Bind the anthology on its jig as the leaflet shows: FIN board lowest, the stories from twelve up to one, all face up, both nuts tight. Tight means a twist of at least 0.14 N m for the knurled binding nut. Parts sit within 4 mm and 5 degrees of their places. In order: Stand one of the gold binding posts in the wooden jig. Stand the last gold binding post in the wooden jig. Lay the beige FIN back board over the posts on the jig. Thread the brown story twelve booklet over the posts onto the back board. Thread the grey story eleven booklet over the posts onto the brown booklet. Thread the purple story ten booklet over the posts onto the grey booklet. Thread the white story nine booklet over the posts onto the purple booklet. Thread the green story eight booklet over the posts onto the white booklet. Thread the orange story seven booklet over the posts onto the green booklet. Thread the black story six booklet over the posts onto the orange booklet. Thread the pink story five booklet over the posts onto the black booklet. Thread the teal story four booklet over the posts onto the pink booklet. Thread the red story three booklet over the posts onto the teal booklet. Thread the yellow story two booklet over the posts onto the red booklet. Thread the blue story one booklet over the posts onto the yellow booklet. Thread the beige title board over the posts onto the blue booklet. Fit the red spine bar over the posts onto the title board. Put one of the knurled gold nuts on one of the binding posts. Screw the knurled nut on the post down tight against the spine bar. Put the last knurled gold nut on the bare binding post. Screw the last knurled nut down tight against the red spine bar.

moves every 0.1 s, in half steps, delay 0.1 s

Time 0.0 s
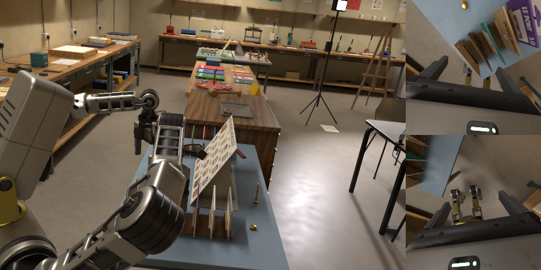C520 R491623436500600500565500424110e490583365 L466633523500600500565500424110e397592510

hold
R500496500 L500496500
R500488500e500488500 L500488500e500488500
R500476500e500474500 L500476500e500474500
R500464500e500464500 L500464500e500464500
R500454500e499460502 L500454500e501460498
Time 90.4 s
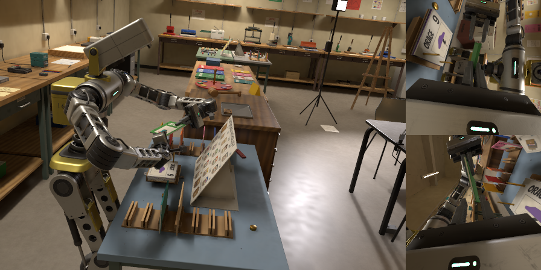C520 R476636597501498600538593501029e442611484 L485632618432530433460409499004e463626695

R502500524
R501500510
R500500502
hold
hold
R500500500500500500470
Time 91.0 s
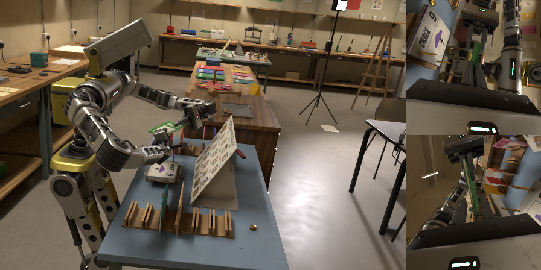C520 R476636604501498600538593501029e446613487 L484633617432529433462408499004e463626695

hold
hold
hold
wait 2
L500500500500500500526
hold
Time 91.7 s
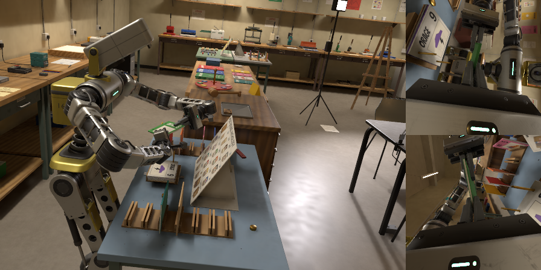C520 R476636604501498600538592501004e446613487 L484633617432529433462408499004e463626695

hold
hold
L509496509
L524488526
R497504492502508504500 L535486537506500498500
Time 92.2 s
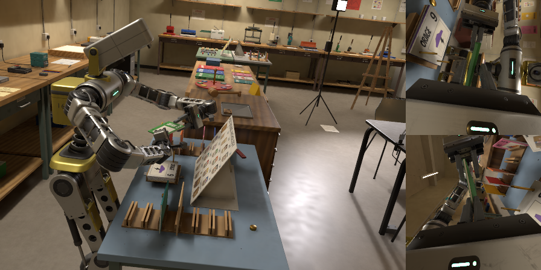C520 R476636604501499600538593501004e446613487 L486632619432529433462408499030e463625695

R492512475503518512500 L539490537521498493500
R487520457507532521500e428528465 L534496533537494487500
R482528439510544527500e399532459 L530502530551488482500
R477536430512550531500e385526460 L530506532562484478500
R477544428510550533500e394514470 L539508541568476473500
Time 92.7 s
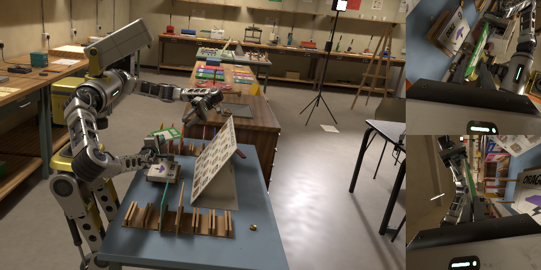C520 R473642593530496595520598498004e431619480 L495631628440556443453418467030e467616696

R479550432508546531500 L552506552575466465500
R485550453507532521500 L566500563573458459500
R494548477503516510500 L573494570569452457500e497438512
R498536494e494516506 L581488574564448453500e495430512
R500520500 L587482579558446448500e493444510
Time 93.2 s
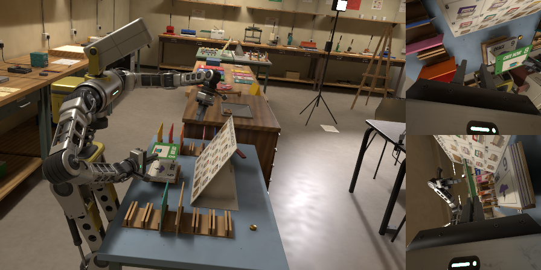C520 R469654580557500582500600500004e412622476 L512631645484597483460478411030e468599699

R500508500500500500500 L589476579550446444500e494462506
L593470577545450439500
L595464575541454435500
L595456571537458431500
L598452565531468426500
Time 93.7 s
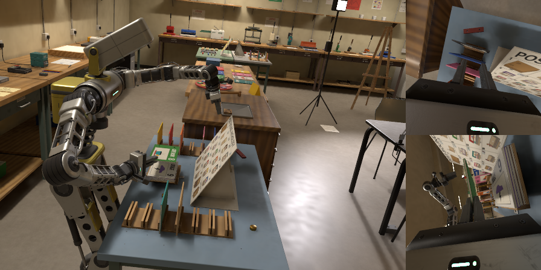C520 R469656580557500582500600500004e412623476 L537622666536588531511529405030e467588700

L598448559530480424500
L599448549530492424500
L600448537529508426500
L594460527531526434500
L585478518534540448500
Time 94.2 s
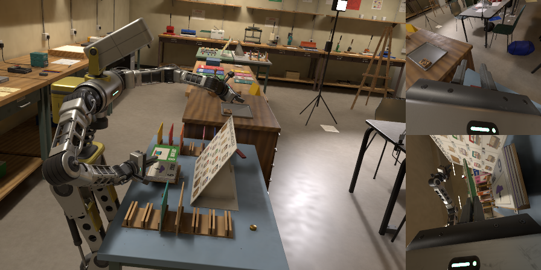C520 R469656580557500582500600500004e412623476 L565607680578533553543533416030e468590699

L569504513533552466500
L549530510531560484500e465520542
L523552514528562500500
L496566522523562514500
L470570528515560521500
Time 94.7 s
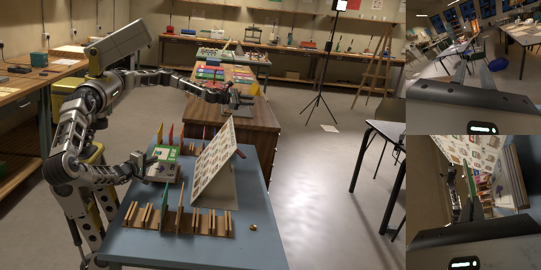C520 R469656580557500582500600500004e412623476 L578613684599507510505550414030e461596708

L446564530506558523500
L420548526496558522500
L398532519488558521500
L382512501484556521500e423496538
L369494480480558521500e426498531
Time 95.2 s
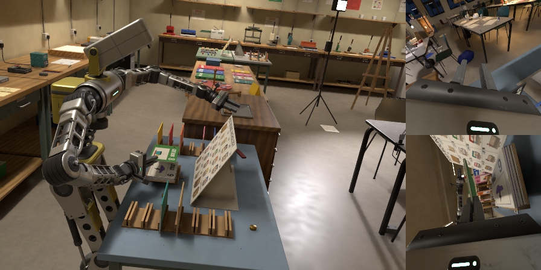C520 R469656580557500582500600500004e412623476 L558625691587524457451546426030e442597722

L361490458480558523500
L358494436484558527500
L363508420496556534500
L368528412509554537500
L378548419525552538500
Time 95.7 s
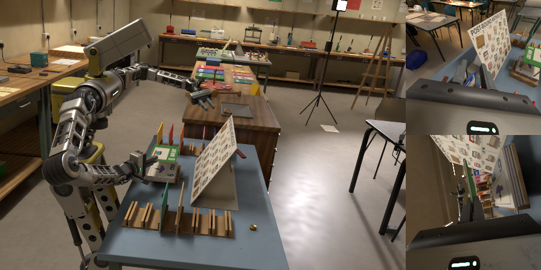C520 R469656580557500582500600500004e412623476 L520626675546536419411519459030e425596728

L385564433541548539500
L399576457556540534500
L415580484568532527500
L439572512575524516500
L461562535580516506500e533484488
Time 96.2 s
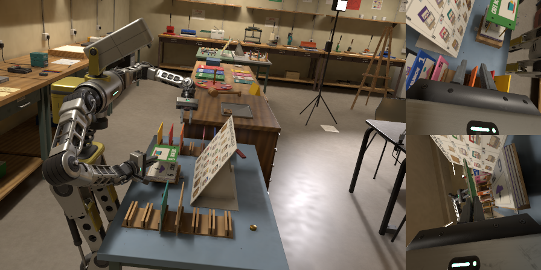C520 R469656580557500582500600500004e412623476 L493645663500580440400498498030e427595728

L483540541568510499500e529484490
L500520534547504493500e519488493
L503508520527502494500
hold
hold
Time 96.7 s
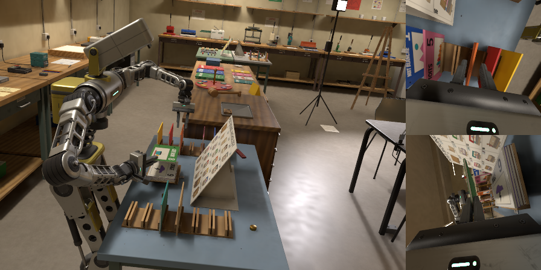C520 R469656580557500582500600500004e412623476 L490652671500598483400500503030e433592726

hold
hold
R500504500 L500514500
R500508500 L500530500
R500512500 L500544500
R500514500 L500550500
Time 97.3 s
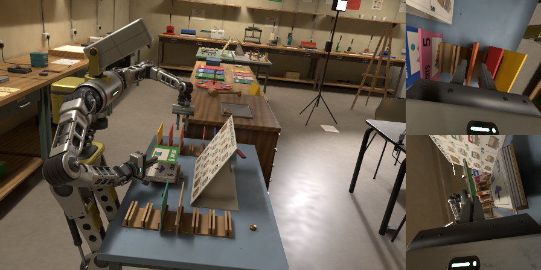C520 R469657580557500582500600500004e412624476 L490657671499598482400500503030e434593725

R500514500 L500538500
R500514500 L500518500
R500510500
R500506500
L500500500
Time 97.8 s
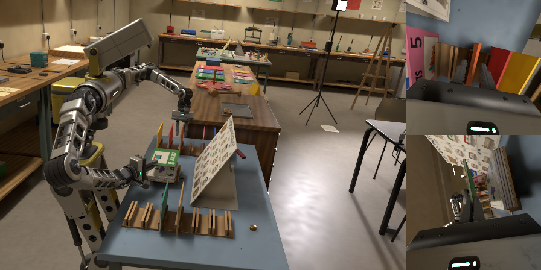C520 R469661580557500582500600500004e412626477 L490664671499598482400500503030e435594725

hold
R500500500
hold
L500500500500500500470
hold
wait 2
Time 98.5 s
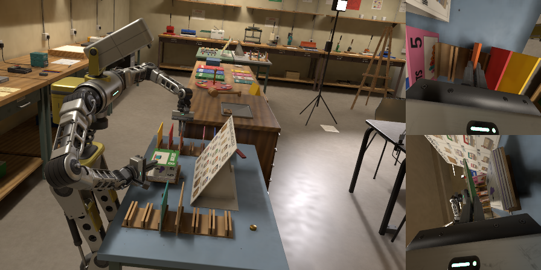C520 R469661580557500582500600500004e412626477 L490664671500598482400500503004e435594725

R500502500 L500496500
R500508500496500500500 L500476500
R500516502492500499500 L500446500
R500524502486500501500 L500410500
R500530502484500501500 L500386500
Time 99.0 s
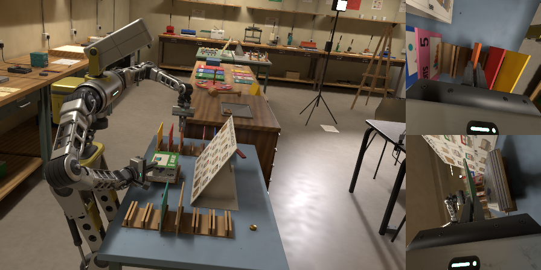C520 R469664580557504582500600495004e412626477 L490655671500598482400500503004e434593725

R498524502488500499500 L500400500
R500512500494500500500 L500432500
R500506500 L500466500
hold
R500500500500500500500
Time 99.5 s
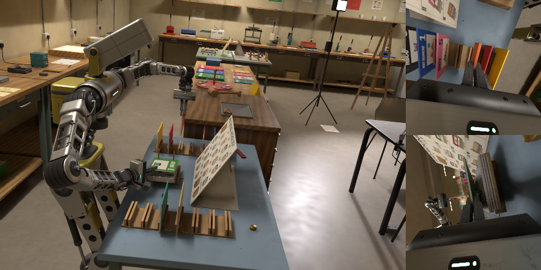C520 R469668581557510582500599487004e412627478 L490636671499598482400500503004e433589725

hold
R500498500500500500518
hold
hold
hold
L500500496500500502500
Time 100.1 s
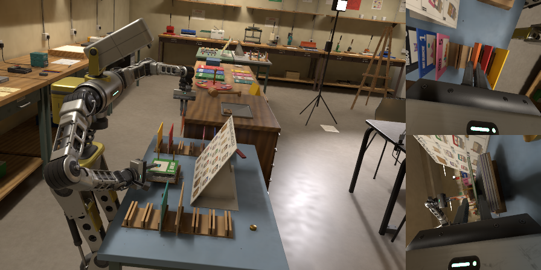C520 R469668581557511582500599487022e412627478 L490636671499598482400500503004e434589725

R497500490 L501494480497498514500
R491500479 L505488456494494532500e560474470
R488500467 L510480421490490555500
R487496461 L510470390484488575500
R490474467500496498500 L501476374478482583500
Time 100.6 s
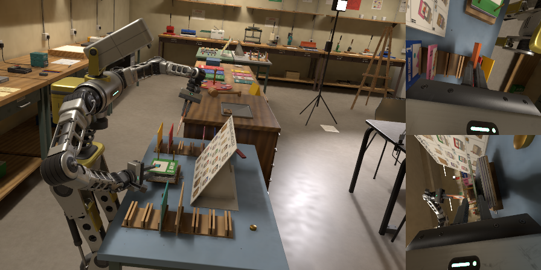C520 R467668575557511582500599487022e410624476 L491633658469592475405468499004e447585718

R499448486500490494500 L490486369472474580500
R511426517501476486500 L475500374469468572500
R523412544502460478500 L467512381467464566500
R530414558502452472500 L473514410474468552500
R531424566502448470500 L482510441483478535500
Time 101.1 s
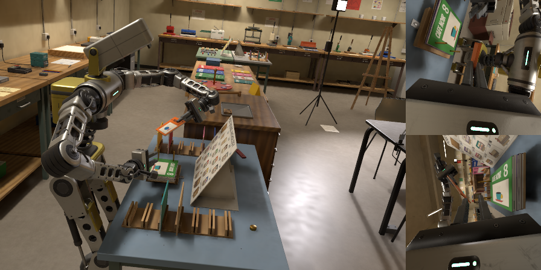C520 R469650578538504592516598490022e413614473 L486632624431543442450414497004e468594700

R529438566500448472500e598508533 L489504461488486521500
R523452566500458478500 L493502481493492510500
R515468563501472484500
R508484561
R502494554500498498500
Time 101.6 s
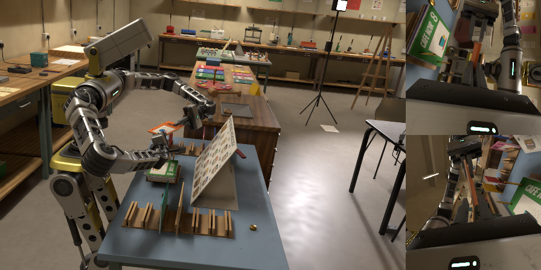C520 R476636596501498600538592501022e437616482 L484633617432529433462408499004e468600699

R501498538
R500500522
hold
R500500502
hold
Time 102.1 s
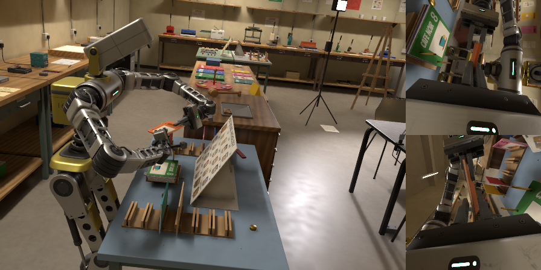C520 R476636604501499600538592501022e443619487 L484633617432529433462408499004e468600699

hold
R500500500500500500478
hold
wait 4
L500500500500500500526
hold
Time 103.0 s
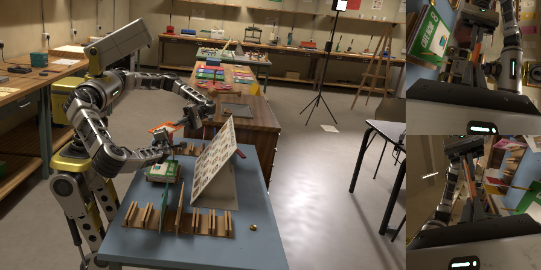C520 R476636604501498600538592501004e443619487 L484633617432529433462408499004e468600699

hold
hold
L507498509
L528492528502500498500
R496502494502504504500 L556494550509500491500
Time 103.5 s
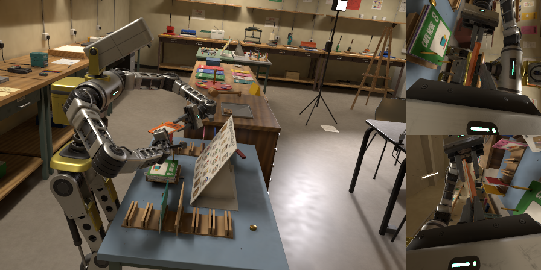C520 R476636604501499600538592501004e443618487 L485632619432529433462408499031e468600699

R492510477503516512500 L585510574520502473500
R489520461507528519500 L594522583529502464500
R487524453509534521500 L581524570529502464500
R486524451506536523500e410522471 L564526557526504468500
R484526449506536525500e410514475 L558526550524504470500
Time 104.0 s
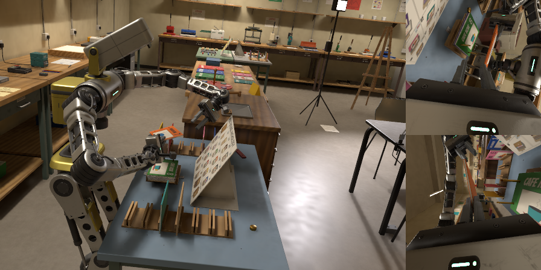C520 R473641595524496597524597498004e430624481 L507636638443559443439423482031e471595695

R484530449508536523500e409512481 L564528553523508464500
R484538447508538523500e415508488 L581536566524518452500
R484546447506536523500e428500493 L599542577524528442500
R489548465503524516500e460502497 L610548582525538434500
R495542488502510506500 L616548585523544430500
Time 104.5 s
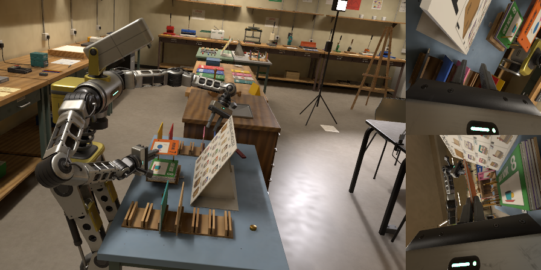C520 R469651581555500583502600499004e406625476 L529645656468589466410461482031e475591688

R500528498 L597538571520536441500
R500512500 L569524549515526459500
R500504502 L536512525508514477500
R500502500
R500500500
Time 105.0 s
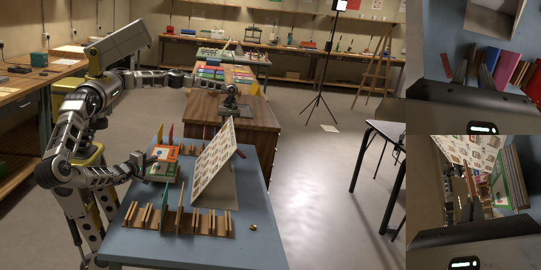C520 R469656580557500582500600500004e405627477 L547652669499598482400499503031e476592684

hold
hold
R500504500 L500514500
R498508500 L500530500
R498512500 L500546500
R500514500 L502552500
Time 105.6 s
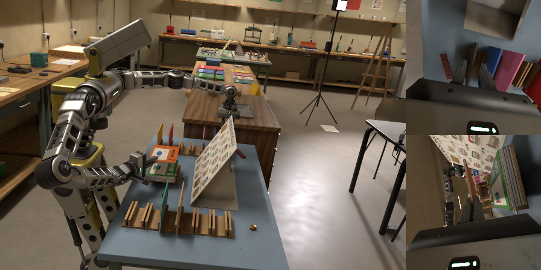C520 R469657580557500582500600500004e405628477 L547655669499598482400500503031e476594685

R500514500 L500538500
R500514500 L500518498
R500510500
R500506500
hold
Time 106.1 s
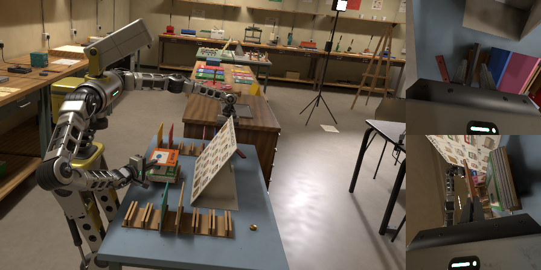C520 R469661580557500582500600500004e406629478 L548664669499598482400500503031e477598684

hold
L500500502500500500470
R500500500
L500500500
hold
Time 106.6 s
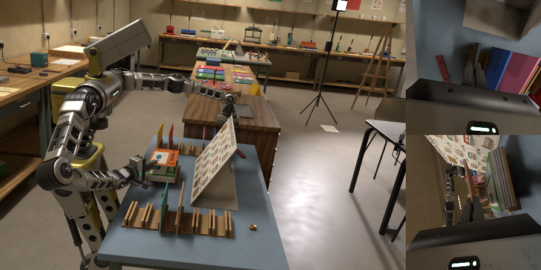C520 R469661580557500582500600500004e406629478 L548664669499598482400500503004e477598684

R500502500 L500496500
R500506500498500500500 L500476500
R500512502492500501500 L500446500
R500520502486500501500 L500408500
R498524502484500501500 L500384500
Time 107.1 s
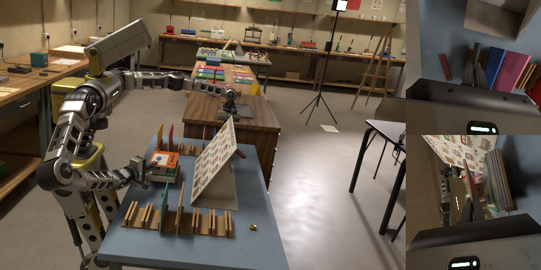C520 R469663580557504582500600495004e406630478 L548655669499598482400500503004e477595685

R500520500488500499500 L498400500
R500510500494500500500 L498434500
L500468500
R500500502
R500500502500500500500
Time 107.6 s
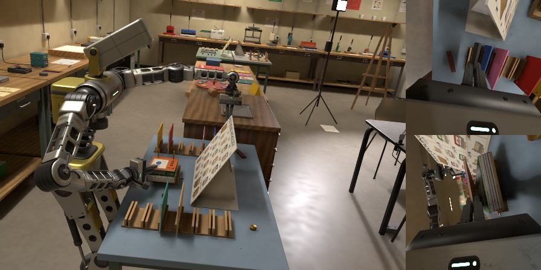C520 R469667580557511581500599488004e404631479 L548636669499598482400500503004e476585684

R500500500
R500498500500500500518
hold
hold
hold
